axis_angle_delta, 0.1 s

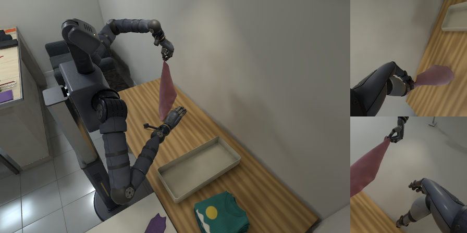R 429 -179 1102, 69 33 -64, 59 27 77, 96, tips 15 -8 124, 21 103 125, 5 104 125, -13 104 122, -28 100 104. L 542 141 1314, -9 34 -94, -87 43 24, 0, tips 16 -41 125, 21 -53 126, 7 -52 126, -12 -47 121, -28 -49 109. Base. Camera -24 -858 1896, 39 61 -69, 84 -54 0

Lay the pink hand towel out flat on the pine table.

right position: 0.1 0.2 -0.1; rotation: 0.71 0.67 -0.23 2.1; gripper: 8.3; thumb: 0.0 0.6 0.0; index: 0.0 -0.7 0.0; middle: -0.1 -0.6 0.0; ring: 0.0 -0.9 0.0; little: 0.0 -0.3 0.1
left position: 0.0 0.1 0.4; rotation: -0.67 -0.14 -0.73 2.1; thumb: 0.4 -3.9 -2.3; index: -0.2 2.4 -1.2; middle: -0.2 1.2 -0.7; ring: 0.0 0.0 0.0; little: 0.0 -0.1 0.0
base: 0.0 0.0 0.0
